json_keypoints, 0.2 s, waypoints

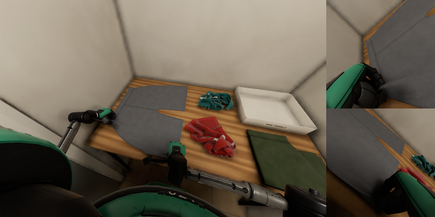R 305 30 16, -2 0 -100, 99 11 -2, 0, tips 14 48 121, 18 59 125, 4 57 124, -12 54 122, -28 56 109. L 418 443 15, 5 1 -100, -100 -6 -5, 16, tips 16 -36 122, 21 -66 124, 4 -69 124, -12 -66 122, -28 -69 109. Base. Head 14 46. Camera 123 20 586, 63 17 -76, 25 -97 -2
{"right": {"points": [307.2, 29.3, 135.9, 295.3, 28.8, 16.0, 315.2, 30.9, 15.7], "thumb": [14.3, 47.6, 120.5], "index": [18.0, 59.3, 124.8], "middle": [4.3, 57.0, 124.0], "ring": [-12.4, 54.0, 121.7], "little": [-28.0, 56.0, 109.2]}, "left": {"points": [412.5, 441.7, 134.9, 400.1, 441.8, 14.2, 436.2, 443.9, 15.9], "thumb": [15.9, -36.0, 121.7], "index": [21.1, -65.5, 124.3], "middle": [4.5, -68.8, 124.3], "ring": [-12.4, -66.5, 121.8], "little": [-27.5, -68.5, 109.1]}, "base": [0.0, 0.0, 0.000], "head": [0.251, 0.799]}

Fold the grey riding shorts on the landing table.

{"right": {"points": [306.8, 30.5, 136.3, 294.9, 29.1, 16.4, 314.8, 31.3, 16.1], "thumb": [20.5, 75.5, 103.4], "index": [19.7, 37.4, 115.5], "middle": [4.5, 49.1, 120.4], "ring": [-12.4, 53.9, 121.7], "little": [-27.9, 55.9, 109.2]}, "left": {"points": [412.0, 441.3, 132.5, 406.0, 441.7, 12.1, 429.3, 443.1, 13.2], "thumb": [16.2, -44.0, 119.7], "index": [21.0, -60.1, 123.5], "middle": [4.4, -65.5, 123.6], "ring": [-12.4, -64.0, 121.8], "little": [-27.5, -66.0, 109.1]}, "base": [-0.2, 0.4, 0.000], "head": [0.258, 0.803]}
